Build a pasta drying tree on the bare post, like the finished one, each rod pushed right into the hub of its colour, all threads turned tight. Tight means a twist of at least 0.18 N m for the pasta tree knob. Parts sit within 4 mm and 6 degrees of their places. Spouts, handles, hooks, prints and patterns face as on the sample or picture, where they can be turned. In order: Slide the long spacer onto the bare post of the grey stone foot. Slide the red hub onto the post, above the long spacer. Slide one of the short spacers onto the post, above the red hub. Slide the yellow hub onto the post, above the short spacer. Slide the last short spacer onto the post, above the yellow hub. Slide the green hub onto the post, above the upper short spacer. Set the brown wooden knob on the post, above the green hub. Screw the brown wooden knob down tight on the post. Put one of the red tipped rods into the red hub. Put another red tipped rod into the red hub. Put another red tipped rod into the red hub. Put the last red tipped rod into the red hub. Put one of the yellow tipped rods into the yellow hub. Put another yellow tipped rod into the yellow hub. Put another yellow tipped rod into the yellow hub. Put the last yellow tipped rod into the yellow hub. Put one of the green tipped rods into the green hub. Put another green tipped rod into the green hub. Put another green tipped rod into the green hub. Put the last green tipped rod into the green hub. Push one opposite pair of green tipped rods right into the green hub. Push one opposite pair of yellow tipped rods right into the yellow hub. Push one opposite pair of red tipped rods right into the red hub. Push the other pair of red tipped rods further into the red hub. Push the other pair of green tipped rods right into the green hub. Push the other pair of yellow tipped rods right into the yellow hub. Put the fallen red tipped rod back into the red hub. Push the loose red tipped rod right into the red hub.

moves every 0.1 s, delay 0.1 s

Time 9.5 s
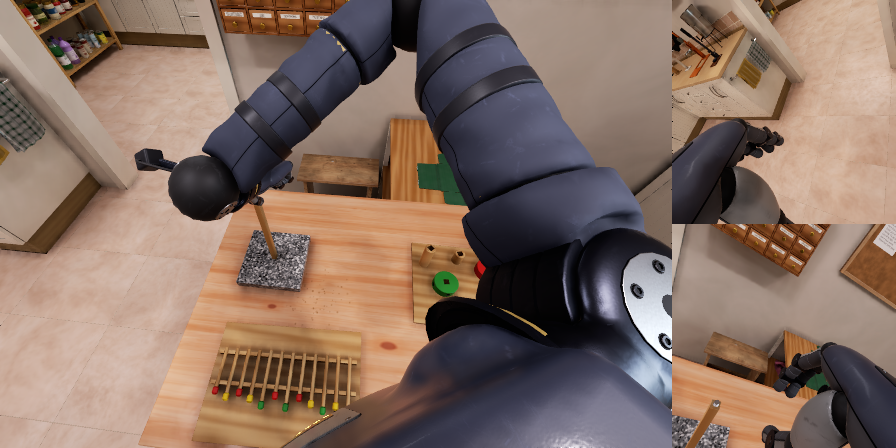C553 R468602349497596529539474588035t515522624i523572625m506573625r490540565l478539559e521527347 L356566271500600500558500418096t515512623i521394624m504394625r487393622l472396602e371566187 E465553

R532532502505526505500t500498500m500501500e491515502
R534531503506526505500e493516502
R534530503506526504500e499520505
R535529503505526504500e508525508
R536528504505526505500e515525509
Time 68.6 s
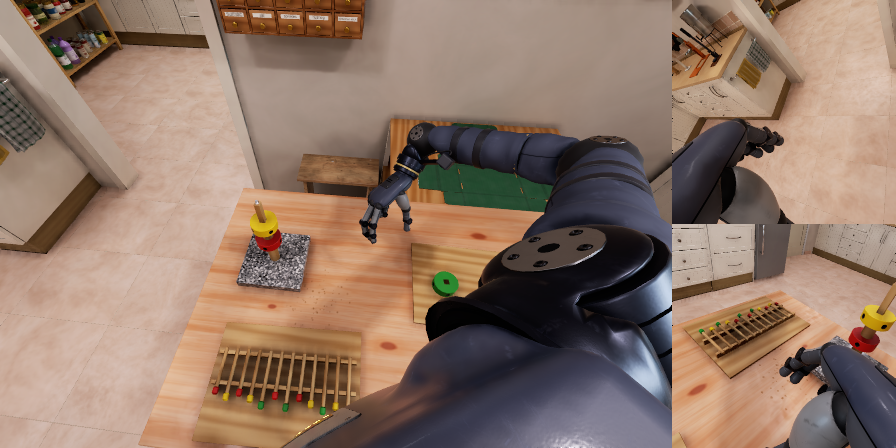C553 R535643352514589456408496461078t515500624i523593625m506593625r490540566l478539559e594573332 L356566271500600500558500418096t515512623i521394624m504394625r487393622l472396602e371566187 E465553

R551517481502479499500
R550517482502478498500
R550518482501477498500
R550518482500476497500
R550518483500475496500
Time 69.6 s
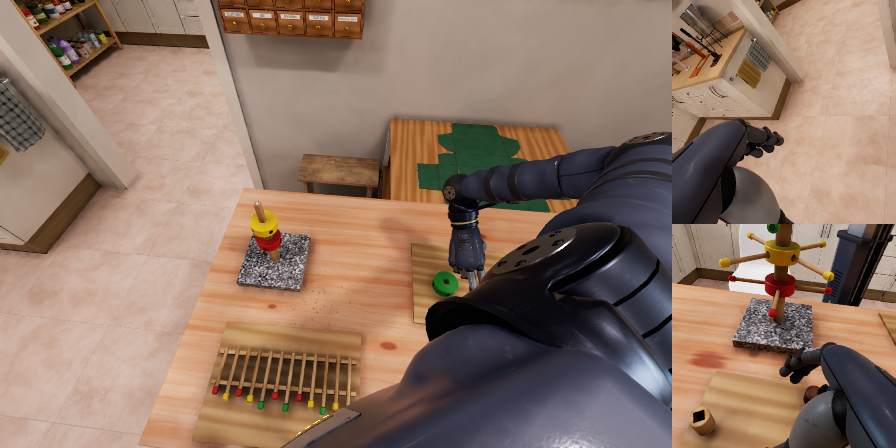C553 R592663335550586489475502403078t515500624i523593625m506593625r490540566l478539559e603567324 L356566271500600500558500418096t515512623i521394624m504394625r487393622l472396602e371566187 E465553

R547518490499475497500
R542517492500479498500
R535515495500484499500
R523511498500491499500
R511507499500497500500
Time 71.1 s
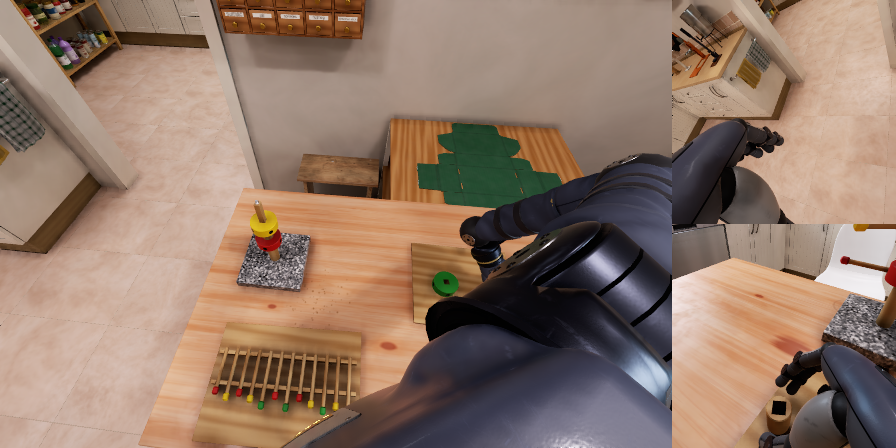C553 R616681331554584508514500401046t515516625i523578625m506577625r490540566l478539559e603573322 L356566271500600500558500418096t515512623i521394624m504394625r487393622l472396602e371566187 E465553

R500506500t500501500m500499500
R499503500t500512498i500494499m500495499r500500498l501500499
R499501500t500503500i500498500m500499500r500499500l501500500
R500500500t500510498i500495499m500495499r500500498l500500499
Rt500496501i500502501m500502501r500500501l500500501
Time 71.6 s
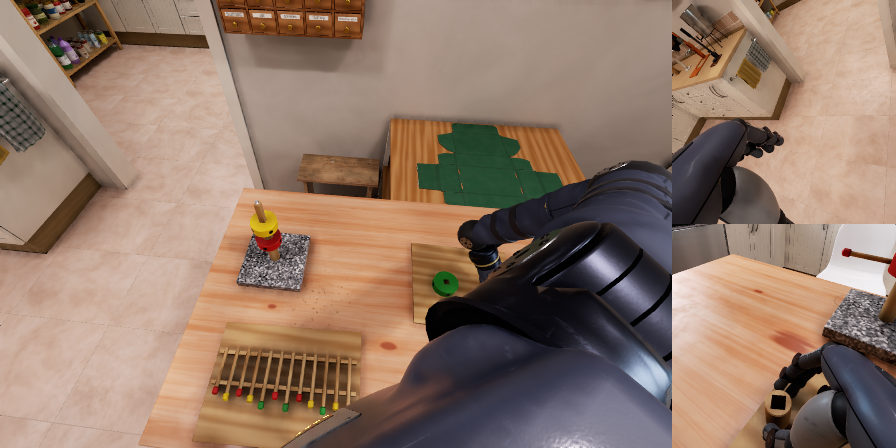C553 R616684331554584508514500401032t515525623i523571625m506572624r490540565l479539559e602576322 L356566271500600500558500418096t515512623i521394624m504394625r487393622l472396602e371566187 E465553

Rt500501501i500497501m500497501
Rt500501501i500496500m500497501
Rt500504500i500494500m500495500
Rt500505500i500494500m500495500
Rt500505500i500495500m500495500
Rt500504500i500494500m500495500
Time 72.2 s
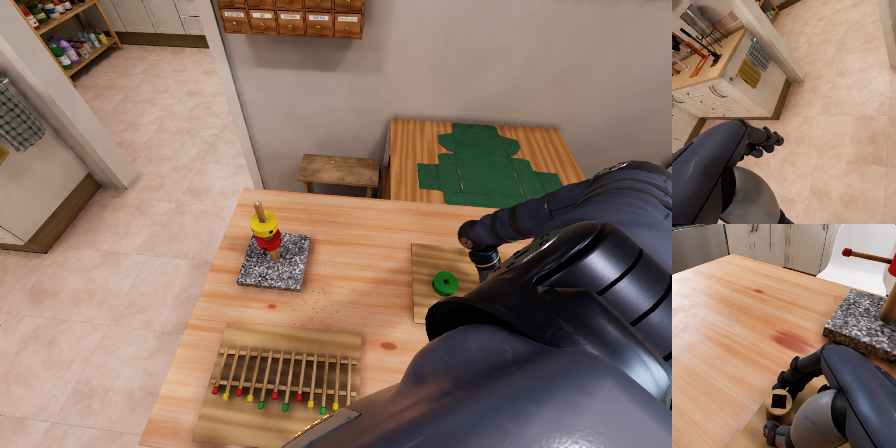C553 R616684331554584508514500401026t515526624i523567626m506568625r490540566l479539560e602576322 L356566271500600500558500418096t515512623i521394624m504394625r487393622l472396602e371566187 E465553

Rt500499500i500499500m500497500
Rt500507498i500496499m500497499r500500499l500500499
Rt501515496i499494498m500495498r500500497l500500497
Rt501520494i499491497m500493497l501500497
Rr500500497
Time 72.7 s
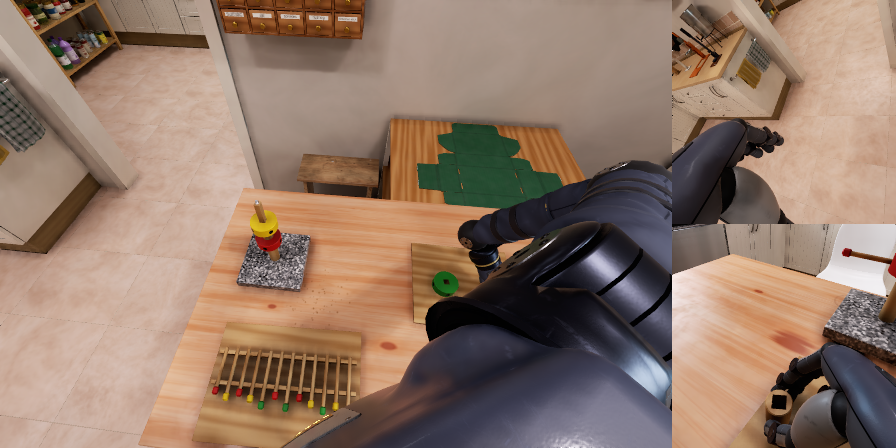C553 R616684331554584508514500401021t515528624i524564626m507565626r490540564l479539558e602576322 L356566271500600500558500418096t515512623i521394624m504394625r487393622l472396602e371566187 E465553

Ri499490497m499492497r500500497l501501498
Rt502518495l500500498
Rr500500497l500500498
Rr500500497l500500498
R500499500
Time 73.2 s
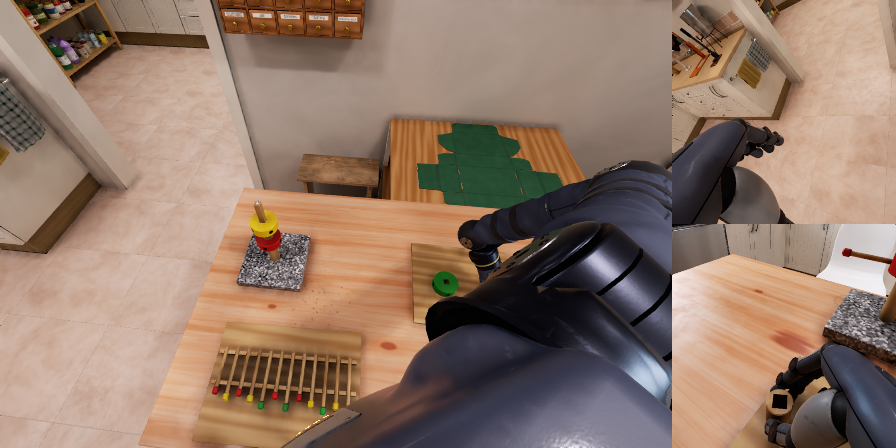C553 R616684331554584508514500401021t515529624i524564626m506565625r490540560l479540555e602576322 L356566271500600500558500418096t515512623i521394624m504394625r487393622l472396602e371566187 E465553

R500496500r500501497l500501498
R500492500
R500487500
R500484500i498490497r499501499l500501499
R500486500
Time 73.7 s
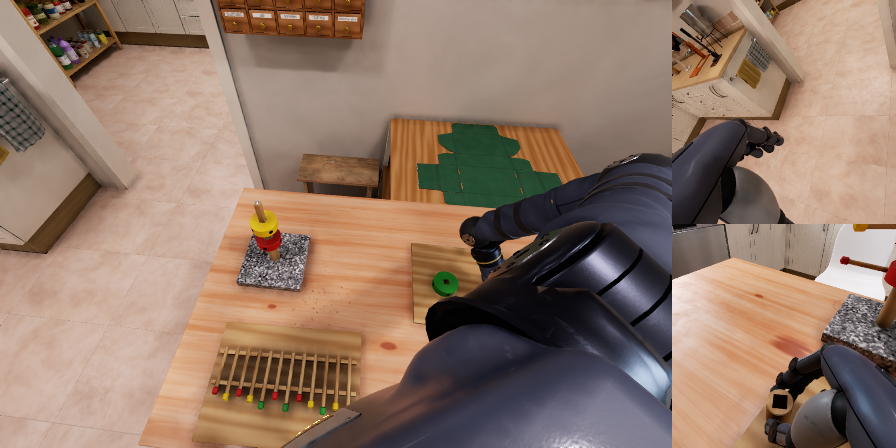C553 R616679331554584508514500401020t515529624i524564626m506565625r491541557l479541552e603573322 L356566271500600500558500418096t515512623i521394624m504394625r487393622l472396602e371566187 E465553

R500491500
Rr500502499
hold
hold
R492491501500503500500
R481482504500507500500
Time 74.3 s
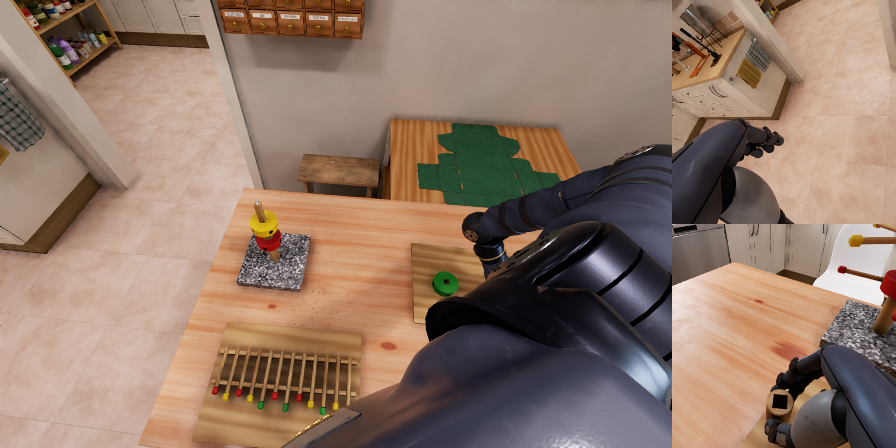C553 R616676331554584508514500401021t515529624i524564626m506565625r490543556l478542551e605570322 L356566271500600500558500418096t515512623i521394624m504394625r487393622l472396602e371566187 E465553

R465477507500514501500
R452476510500520503500
R447477512500521504500
R446479512500521505500
R446479511499520506500e493502507
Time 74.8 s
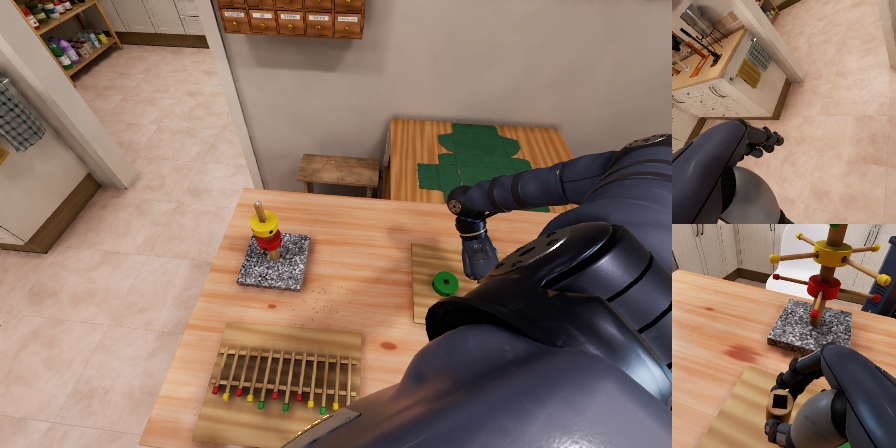C553 R595665335551586494486501401021t515529624i524564626m506565625r490543556l478542551e604567324 L356566271500600500558500418096t515512623i521394624m504394625r487393622l472396602e371566187 E465553

R446479511499520507500e492503508
R446479511499520507500e492503508
R446479511498519506500e492505507
R446479512498519505500e491510506
R447480512498519505500e490509507
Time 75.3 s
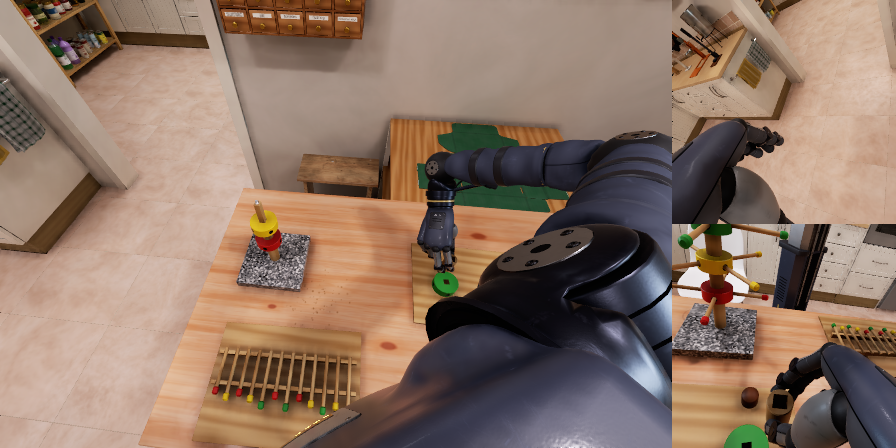C553 R565653340534591475451495413021t515529624i524564626m506565625r490543556l478542551e600569328 L356566271500600500558500418096t515512623i521394624m504394625r487393622l472396602e371566187 E465553

R447480511497519504500
R446479511497519503500
R447479511497519502500
R447479511497519501500
R446479511497519499500
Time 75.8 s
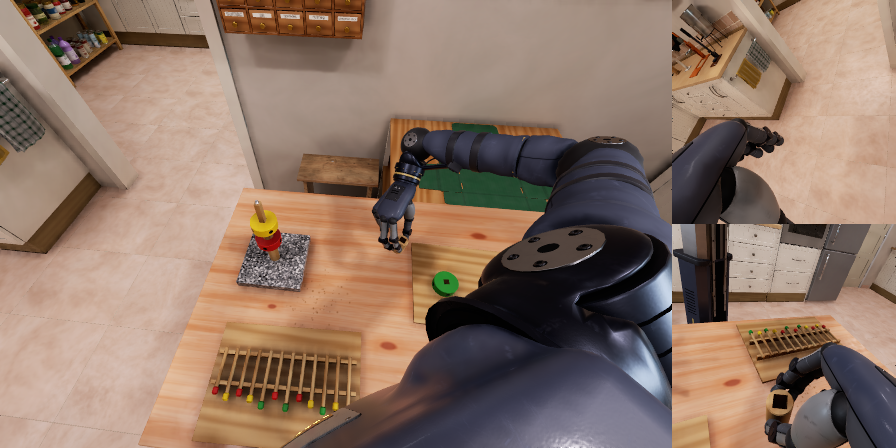C553 R534641347517591461424488437021t515529624i524564626m506565625r490543556l478542551e593574332 L356566271500600500558500418096t515512623i521394624m504394625r487393622l472396602e371566187 E465553

R446478511497519498500
R446478511497519497500
R446478511497520496500
R447478511498520496500
R447479510498520496500e479499512
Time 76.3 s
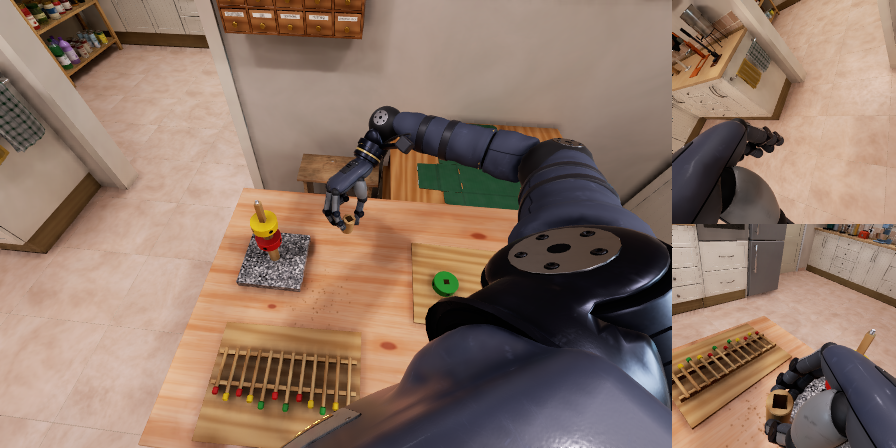C553 R507630352507588453407488465021t515529624i524564626m506565625r490543556l478542551e583579338 L356566271500600500558500418096t515512623i521394624m504394625r487393622l472396602e371566187 E465553

R446479510498521495500
R446479511499521495500
R446480510500522496500
R447482510500522496500t503518495i498489497m500491496
R454487509500521498500
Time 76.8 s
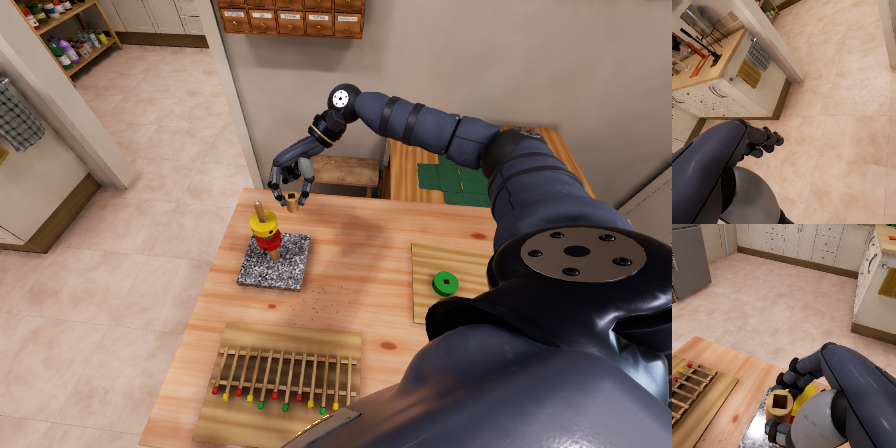C553 R473617359493586449400497508020t515529624i524564626m506565625r490543556l478542551e569578344 L356566271500600500558500418096t515512623i521394624m504394625r487393622l472396602e371566187 E465553

R462493507500519499500
R477501504501512500500
R490506502
R498506501500501500500
hold
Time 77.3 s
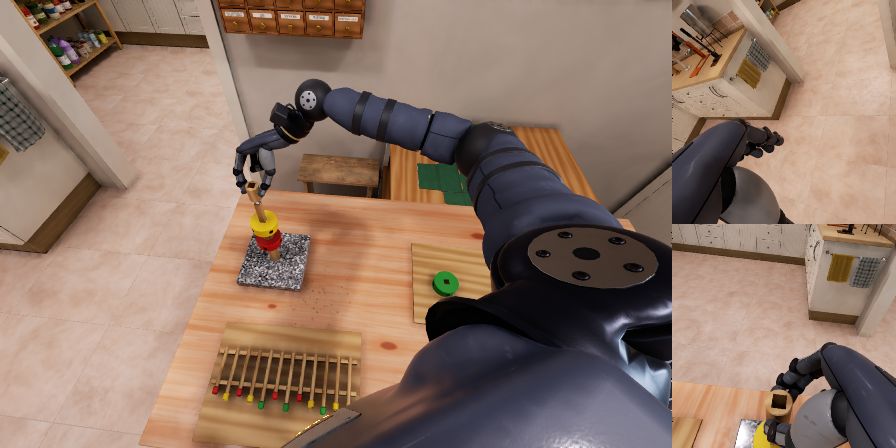C553 R456615362482586453406499534020t516528624i524563626m506564625r490543556l478542551e560578347 L356566271500600500558500418096t515512623i521394624m504394625r487393622l472396602e371566187 E465553

hold
hold
R500502500
R501504500500499500500
R501506501499498501500
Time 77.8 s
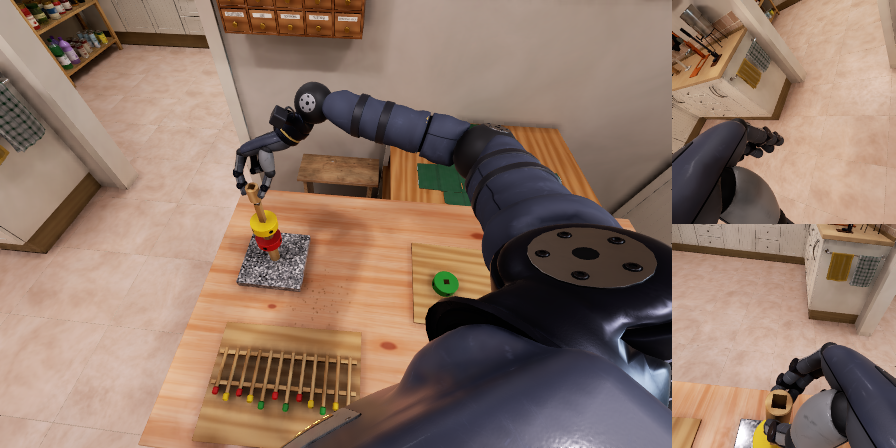C553 R455616362482586453406500534020t516528624i524563626m506564625r490543556l478542551e560579347 L356566271500600500558500418096t515512623i521394624m504394625r487393622l472396602e371566187 E465553

R501507501
R501508500
R501508500
R500506500
R500504500
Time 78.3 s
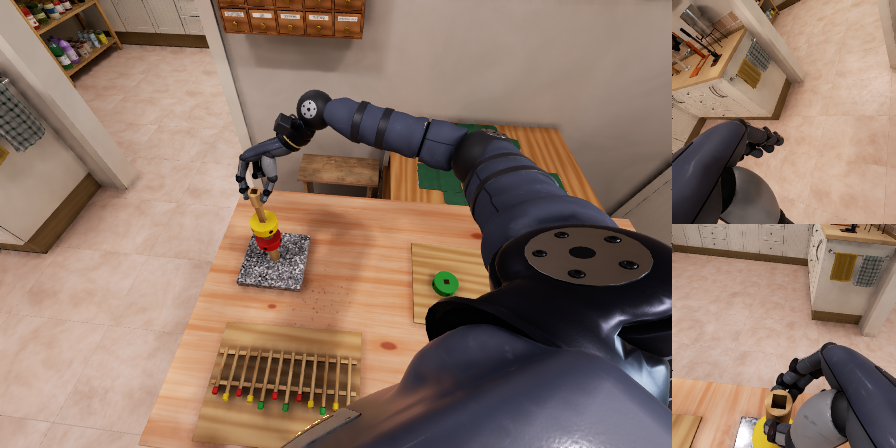C553 R456619362482586451406499533020t516528624i524563626m506564625r490543556l478542551e560581346 L356566271500600500558500418096t515512623i521394624m504394625r487393622l472396602e371566187 E465553

hold
Rt501518495m500493498
hold
hold
hold
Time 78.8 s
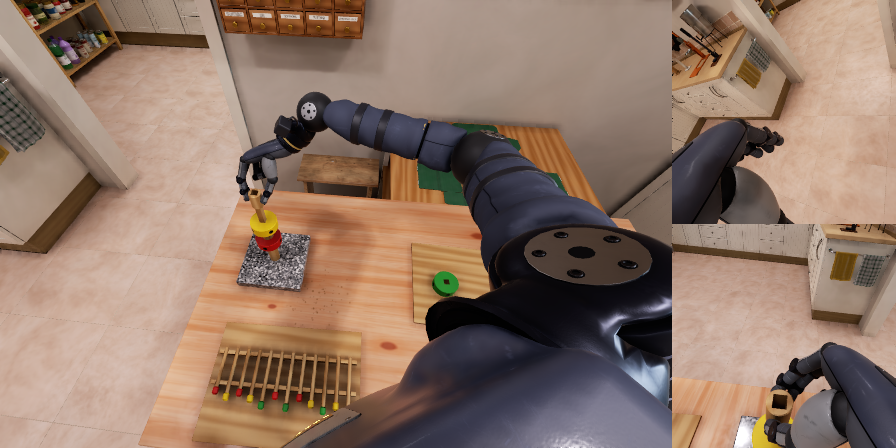C553 R456621363482586451406499533021t515528624i524564626m506565625r490543556l478542551e560581346 L356566271500600500558500418096t515512623i521394624m504394625r487393622l472396602e371566187 E465553

R500510500
R500520500e498505498
R500525500e498506498
R501526500501500499500
R501522499
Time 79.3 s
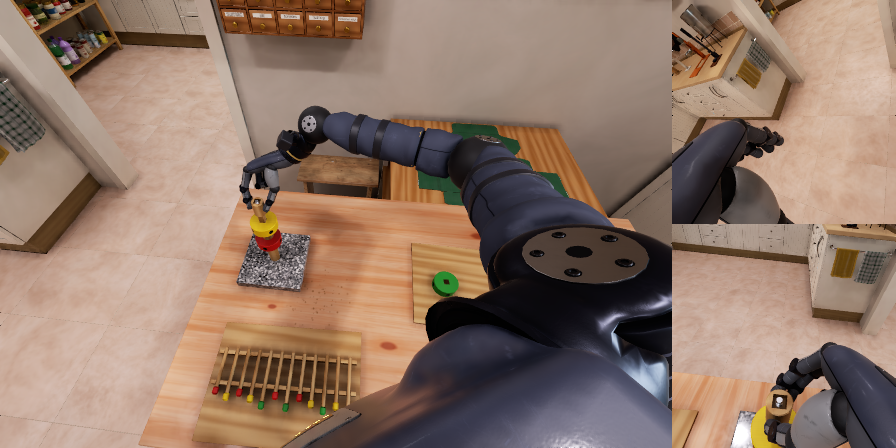C553 R456629363483586452405499533021t516528624i524564626m506565625r490543556l478542551e559583345 L356566271500600500558500418096t515512623i521394624m504394625r487393622l472396602e371566187 E465553

R501515500
R501508500
R501504500
hold
hold
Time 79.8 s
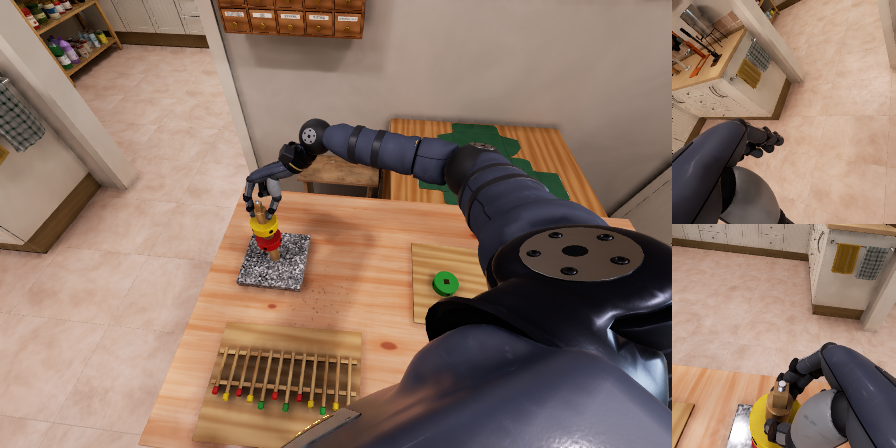C553 R456635363483586452405500533020t516529624i524564626m506565626r490543556l478542551e558586344 L356566271500600500558500418096t515512623i521394624m504394625r487393622l472396602e371566187 E465553

hold
Rt501509498i499494498m500496498
Rt500499500i500499500m500499500
R501499501t500498500i500501500m500501500
R501498502t500497500i500503500m500503500
R502496503t500497500i500504500m500504500
R504493506t500493500i499509499m500507500r500499502l500499502
R509489513t500486500i500517499m500514500r500497503l500498504
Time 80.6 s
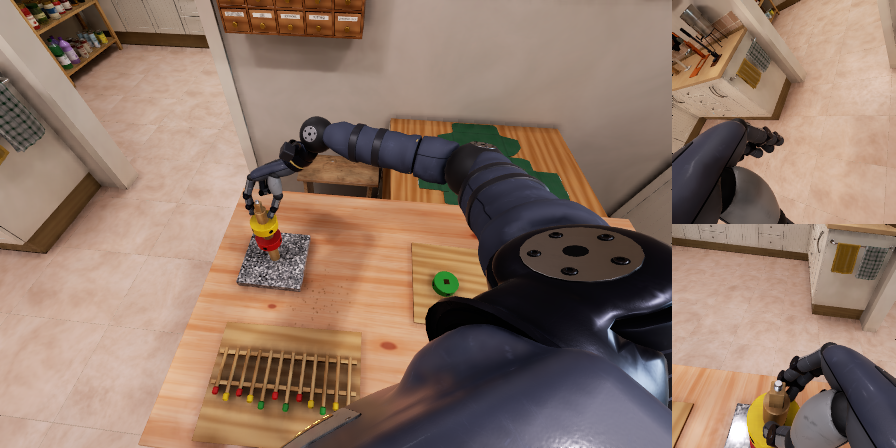C553 R457634364483586452405500533029t516525625i524569626m506569626r490543556l478542551e558586345 L356566271500600500558500418096t515512623i521394624m504394625r487393622l472396602e371566187 E465553

R518487519t500479500i499522499m500520500r500499505l500499503
R534496519500496501500t500481500i500518500m500519500r500499503l501498503
R548508515501491501500l501498503
R554518506503489502500m500505499r500499505l501499503
R554523497505488503500
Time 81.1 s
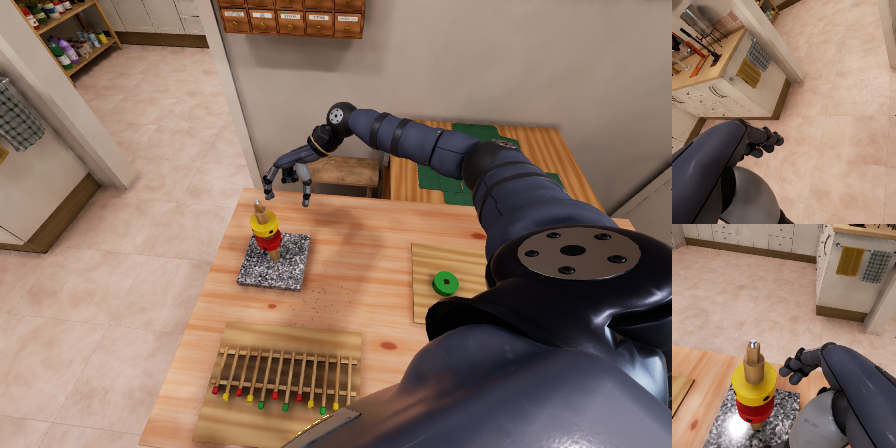C553 R474633372486587452403498525076t515501625i524593626m506593626r490541561l479538557e565584344 L356566271500600500558500418096t515512623i521394624m504394625r487393622l472396602e371566187 E465553

R554525491506488503500r500500504e534498486
R553525488506488503500l500500501
R553524486506488503500r500500501l500500501
R553524485506488502500l500500501
R553523484505488501500
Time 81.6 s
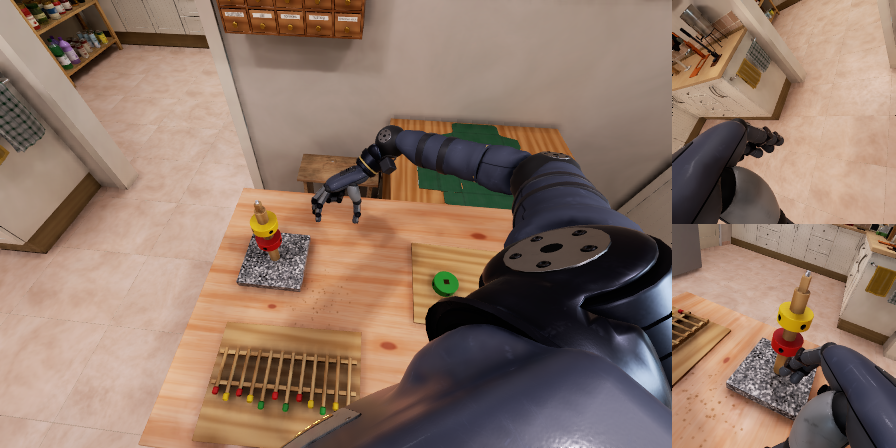C553 R504647366491591460400491502078t515500625i524594626m506593625r490540566l479539559e583583336 L356566271500600500558500418096t515512623i521394624m504394625r487393622l472396602e371566187 E465553

R553521483504488500500
R553520482502488499500
R553519482500488497500
R554518482498488496500e512489494
R553517482496488495500
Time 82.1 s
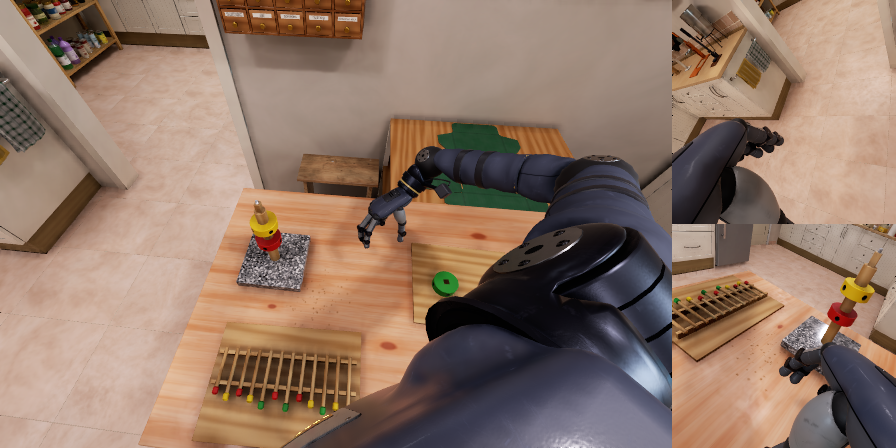C553 R534658357501593463403493479078t515500625i524594626m506593625r490540566l478539559e595579328 L356566271500600500558500418096t515512623i521394624m504394625r487393622l472396602e371566187 E465553

R553517482494488494500
R553517481493488493500
R552518481493487493500
R550520481493486494500
R541523484495487496500
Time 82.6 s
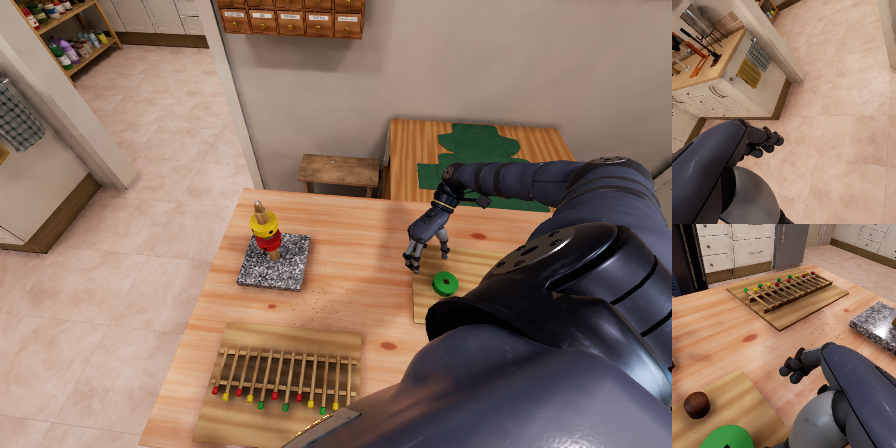C553 R564668346521587455410499457078t515500625i524594626m506593625r490540566l478539559e598578326 L356566271500600500558500418096t515512623i521394624m504394625r487393622l472396602e371566187 E465553

R530523489497489497500
R516519494498493498500
R506512498500496499500
R501506500
hold
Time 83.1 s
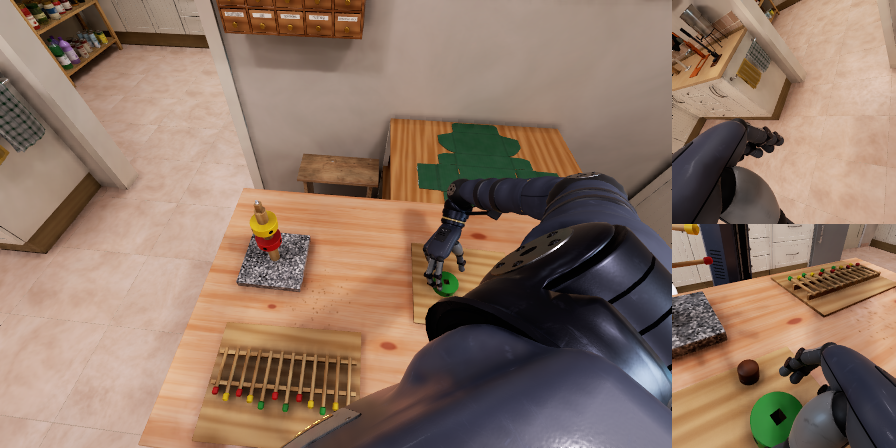C553 R576677341530584455417500444078t515500625i524594626m506593625r490540566l478539559e594585325 L356566271500600500558500418096t515512623i521394624m504394625r487393622l472396602e371566187 E465553

R499500500
hold
hold
R499504500
R499510499499500500500
R500515499
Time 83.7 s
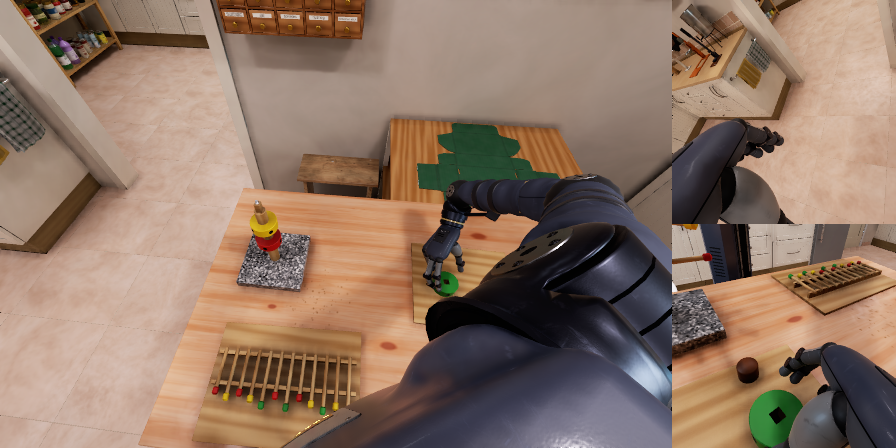C553 R575678341530584455417500444078t515500625i524594626m506593625r490540566l478539559e594586326 L356566271500600500558500418096t515512623i521394624m504394625r487393622l472396602e371566187 E465553

R500517499
R500514499
R500509500
R500504500
hold
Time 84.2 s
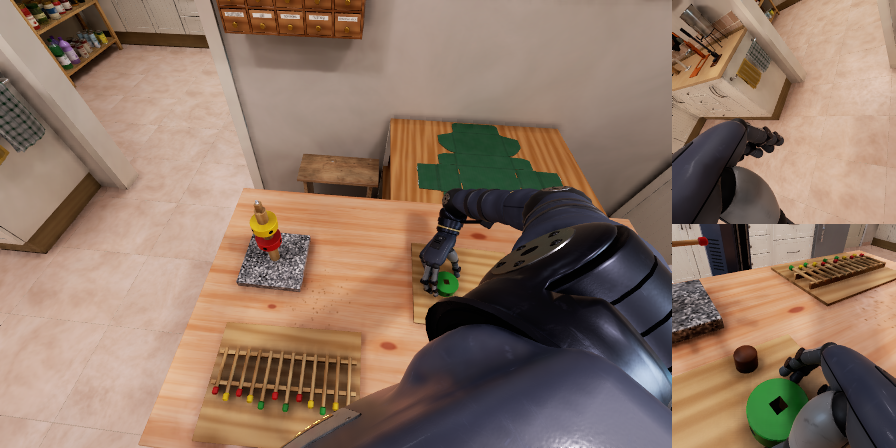C553 R575686341530584454417500444078t515500625i524594626m506593625r490540566l478539559e588592326 L356566271500600500558500418096t515512623i521394624m504394625r487393622l472396602e371566187 E465553

hold
Rt500504500i500496500m500495500
hold
R500500500i500496500m500495500
Rt499504500i500496500m500495500
Ri500496500m500495500
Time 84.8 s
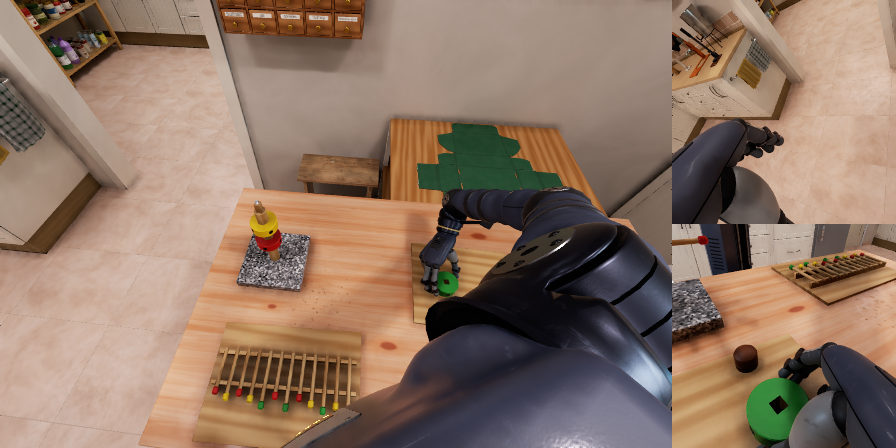C553 R575686341530584455417500444070t516504625i524590626m506588625r490540566l478539559e588593326 L356566271500600500558500418096t515512623i521394624m504394625r487393622l472396602e371566187 E465553

Rt500504500i500496500m500495500
Rt500503500i500496500m500495500
Rt500499500i500496500m500501500
Ri500496500m500501500
Ri500501500m500499500
Rt500508500i500498500m500496500r500500499
Rt501516499i500495499m500492499r500500497l501501498
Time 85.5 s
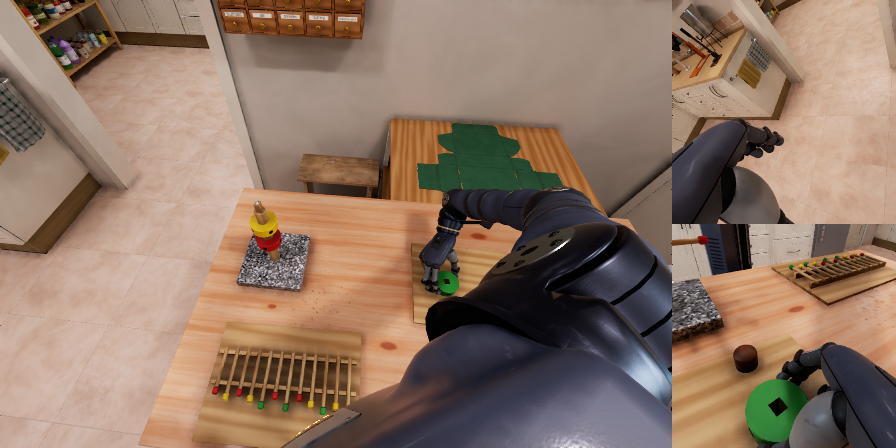C553 R575686341530584455417500444064t515505625i524584626m506584625r490540566l478539559e588593326 L356566271500600500558500418096t515512623i521394624m504394625r487393622l472396602e371566187 E465553

Rt501519499i499492500m500491499
Rt501517499i499492499m500491498r500500497l501501497
Rt501518498i499490499m500489498r500500497
Rr500500497l500500498
Rr500500497l500500498
hold
Rt500519499r500501497l500501498
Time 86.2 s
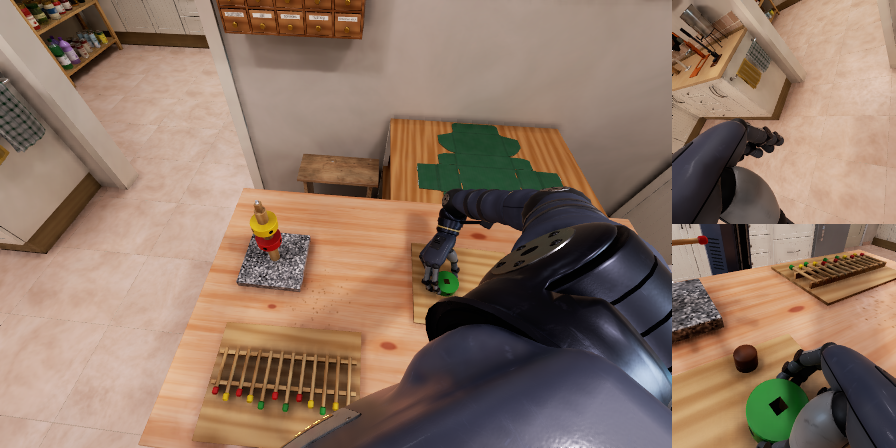C553 R575686341530584455417500444059t515508624i524582625m506582625r490540560l479540555e588593326 L356566271500600500558500418096t515512623i521394624m504394625r487393622l472396602e371566187 E465553

R500498500
R500494500r500501498l500501498
R500489500
R500484500r499501498l500501498
R500485500
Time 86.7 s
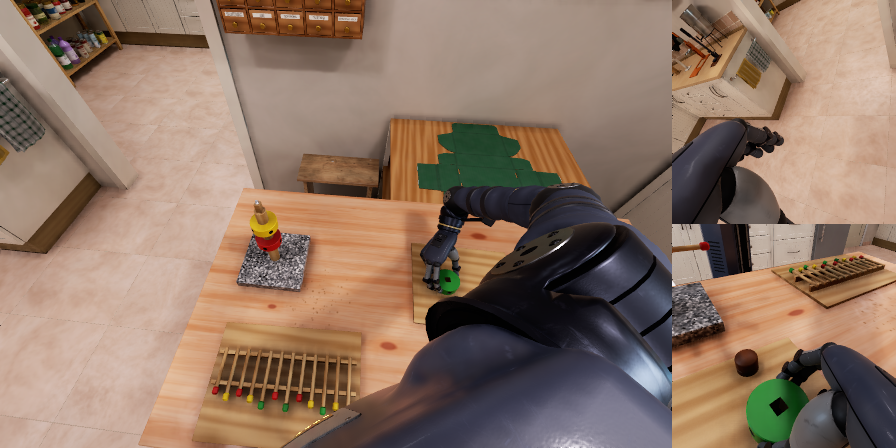C553 R575682341531584455417500444059t515508624i524582625m506582625r490541557l478541552e590591325 L356566271500600500558500418096t515512623i521394624m504394625r487393622l472396602e371566187 E465553

R500489500e506489502
R500494500
hold
hold
hold
R491492501
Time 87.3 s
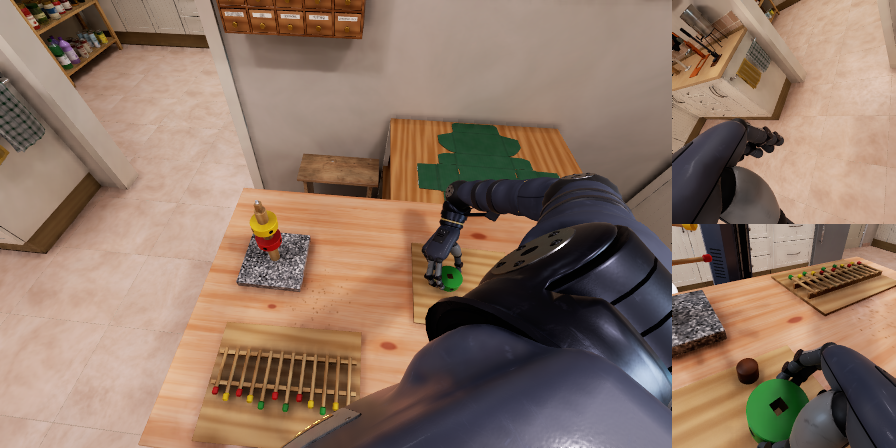C553 R575678341530584455417500444059t515508624i524582625m506582625r490542556l478542551e593586326 L356566271500600500558500418096t515512623i521394624m504394625r487393622l472396602e371566187 E465553

R480483504
R468475507
R459470509
R455467509500501500500
R454467509
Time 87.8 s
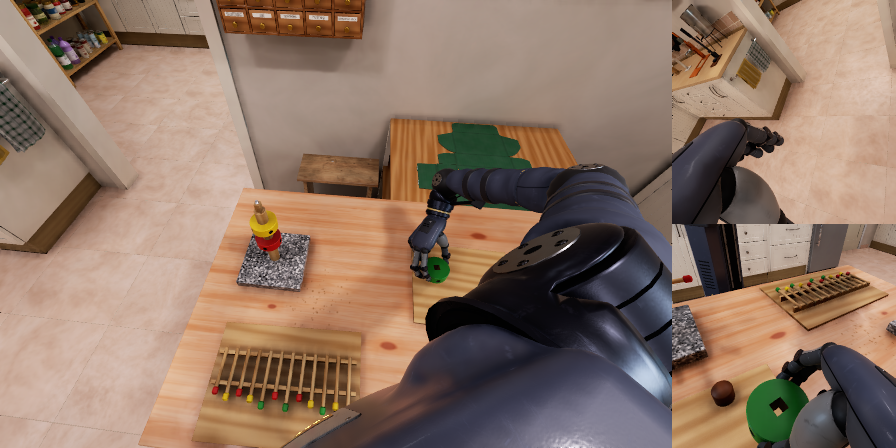C553 R562668344531584455417500444059t515508624i524582625m506582625r490542556l478542551e594582328 L356566271500600500558500418096t515512623i521394624m504394625r487393622l472396602e371566187 E465553

R454469509499501500500
R453470509
R453470510499501500500
R453470509e479501514
R452470509499501499500
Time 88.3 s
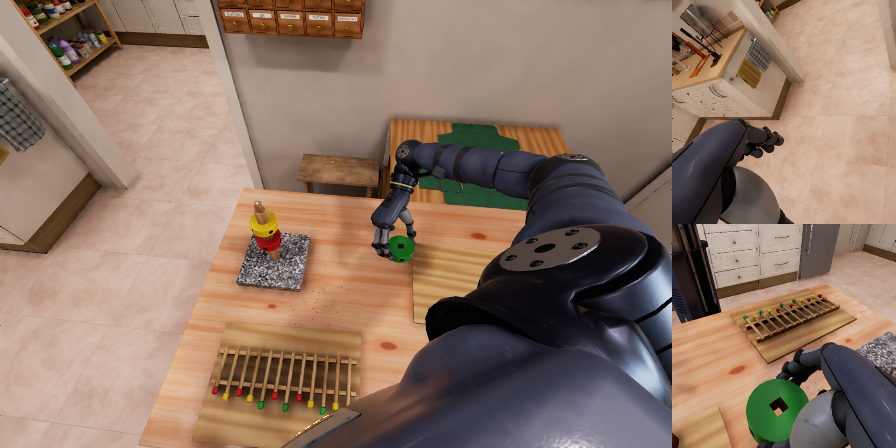C553 R536651349530584454416500445059t515508624i524582625m506582625r490542556l478542551e587582333 L356566271500600500558500418096t515512623i521394624m504394625r487393622l472396602e371566187 E465553

R452470509
R452471509499501500500
R452472509499501500500
R452473509
R451473508500501499500
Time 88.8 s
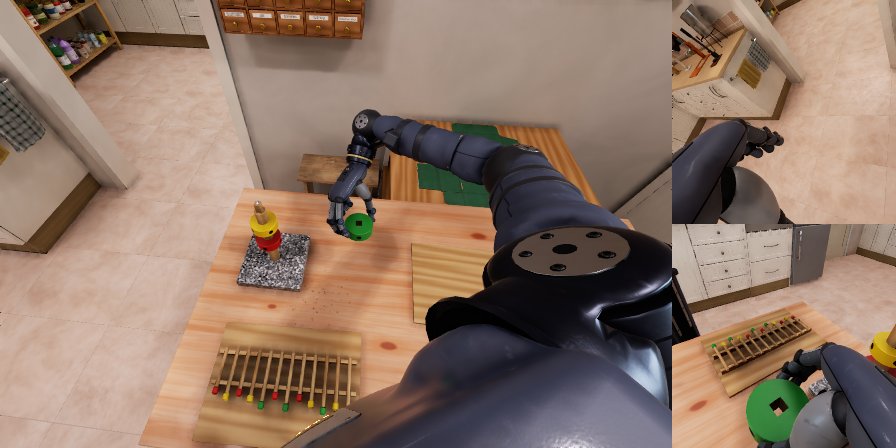C553 R512636354530583452415500447059t515508624i524582625m506582625r490542556l478542551e571584341 L356566271500600500558500418096t515512623i521394624m504394625r487393622l472396602e371566187 E465553

R450473507
R450474507500502500500t502519498r500501500
R450476508e456489509
R450477508501502501500
R449479507502502502500
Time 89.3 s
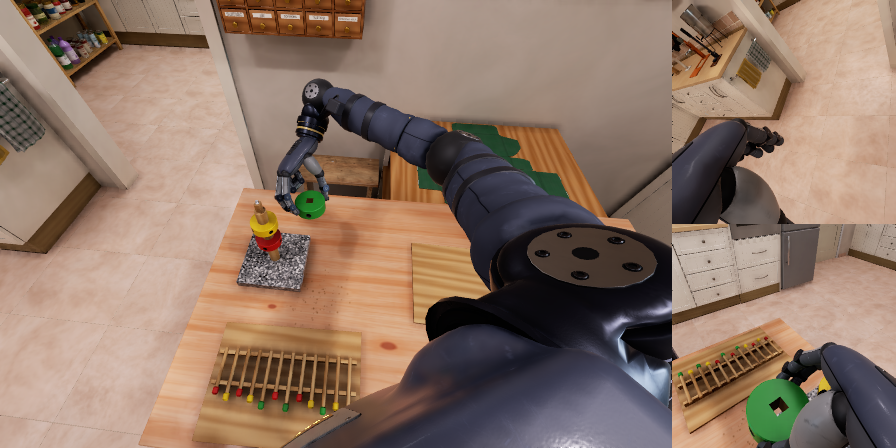C553 R485622359530582451414501449059t515508624i524582625m506582625r490542556l478542551e547581348 L356566271500600500558500418096t515512623i521394624m504394625r487393622l472396602e371566187 E465553

R449483505503502502500
R455493503503503502500
R464502502503503502500
R480508502502502502500
R493508501
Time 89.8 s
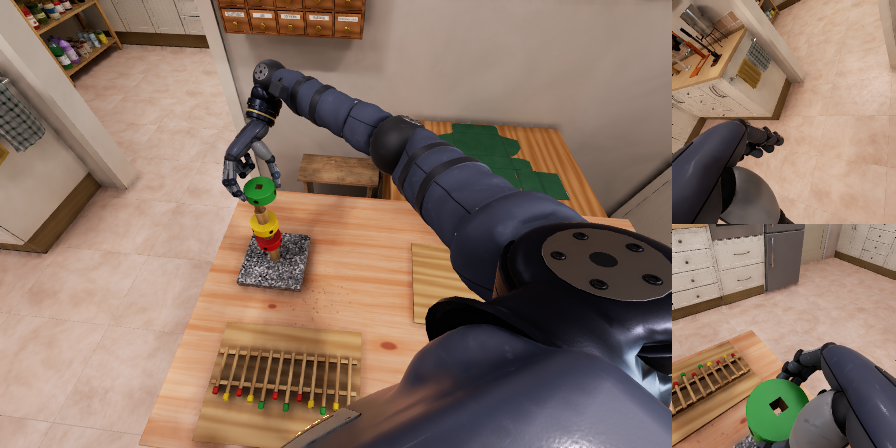C553 R459614362526584453412500452059t516508624i524582625m506582625r490543556l478542551e524576348 L356566271500600500558500418096t515512623i521394624m504394625r487393622l472396602e372566187 E465553

R500506500
hold
hold
hold
R500501500
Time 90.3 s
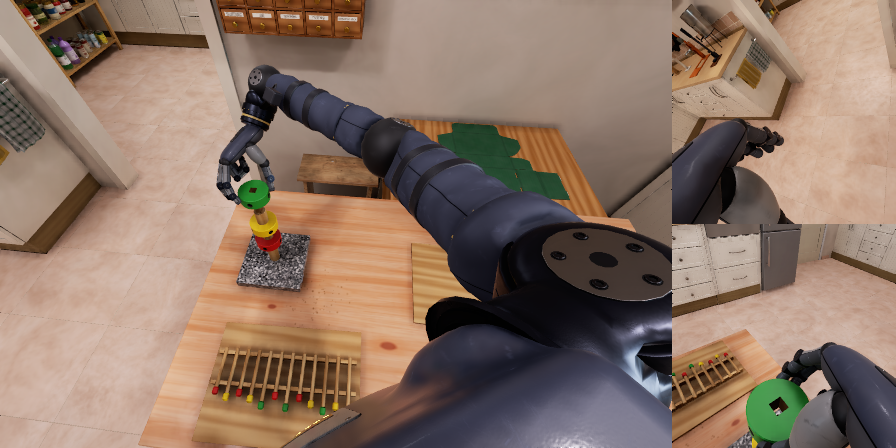C553 R455617362524585454411499453059t516508624i524582625m506582625r490543556l478542551e522576347 L356566271500600500558500418096t515512623i521394624m504394625r487393622l472396602e371566187 E465553

R501504501
R501507500501500501500
R500508500t500519499
R501508500
R500508500
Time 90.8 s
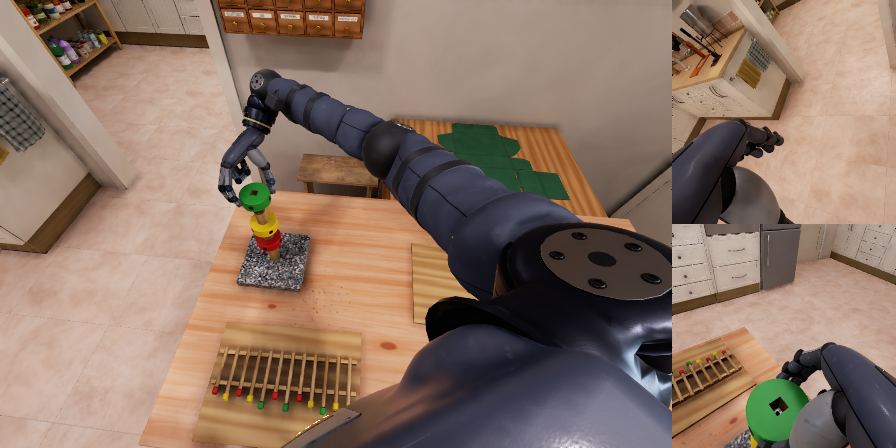C553 R455619362523586454411499453059t516508624i524582625m506582625r490543556l478542551e522577347 L356566271500600500558500418096t515512623i521394624m504394625r487393622l472396602e371566187 E465553

R500506500
R500504500
hold
R500500500
hold
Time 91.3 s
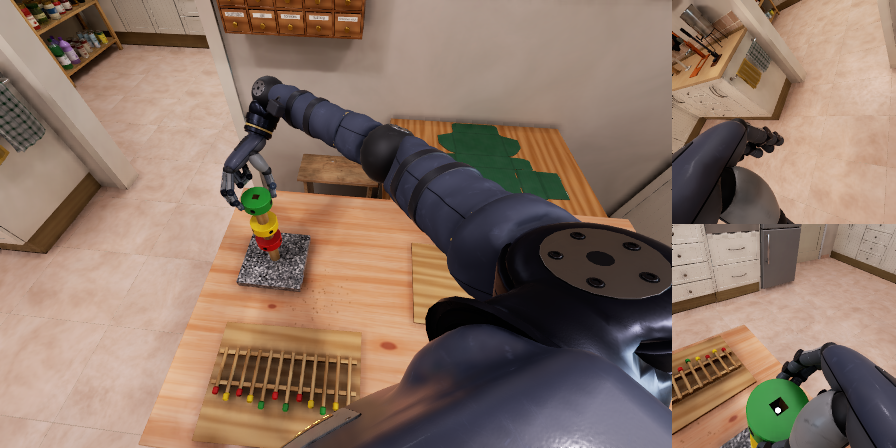C553 R455623363523586454411499453059t515508625i524582625m507582625r490543556l478542551e521578346 L356566271500600500558500418096t515512623i521394624m504394625r487393622l472396602e371566187 E465553

hold
R500503500501500500500
R500507500
R500509500501500500500
R500509500
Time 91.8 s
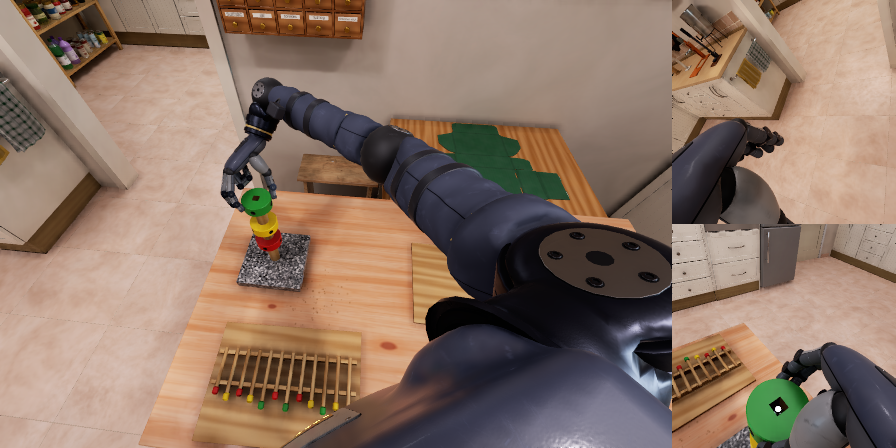C553 R455624362523586455411499453059t515508625i524582625m507582625r490543556l478542551e521579346 L356566271500600500558500418096t515512623i521394624m504394625r487393622l472396602e371566187 E465553

R501507500501500500500
R501504500
hold
hold
Rt500514499i499494500m500493499
R500499501t500505500i500498500m500497500
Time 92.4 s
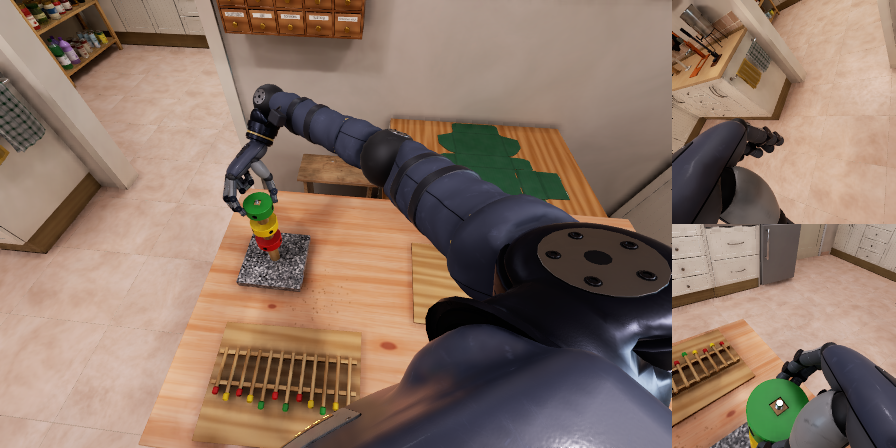C553 R455627362523587456412500453060t515508624i524582625m507583625r490543556l478542551e521580346 L356566271500600500558500418096t515512623i521394624m504394625r487393622l472396602e371566187 E465553

Rt500499500i500501500m500501500
R499498502t500498500i500502500m500502500
R498496504t500497500i500503500m500503500
R498492504500499501500t500496500i500504500m500504500
R502485502501496502500t500494500i500509500m500508500r500500503l500498504
R509479498502493503500t500496500i500507500m500507500r500499504l500499503e512492507
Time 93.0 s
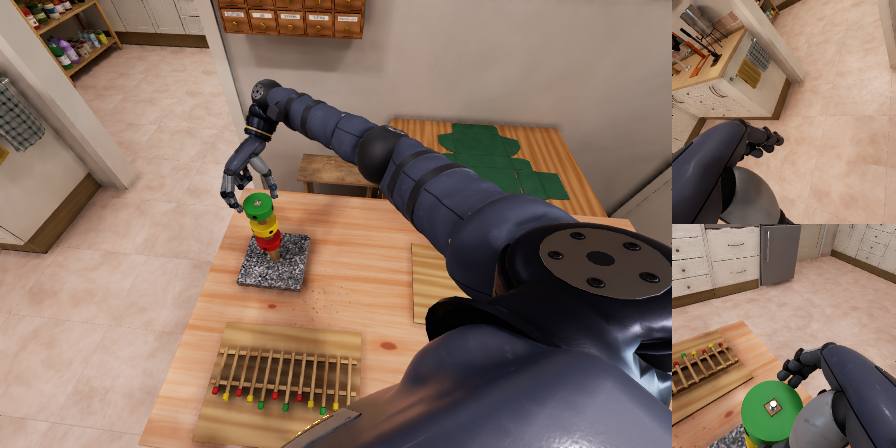C553 R454625364523587457412499452069t515503625i524587625m507587625r490543556l478542551e520579346 L356566271500600500558500418096t515512623i521394624m504394625r487393622l472396602e371566187 E465553

R522486486502490505500r500498507l501498506e533502508
R534497472502487506500r500499504l501500503
R543506464503485507500r500501503l500500503
R547511463503484508500r500500502l500500502
R548515464503484508500r500500502
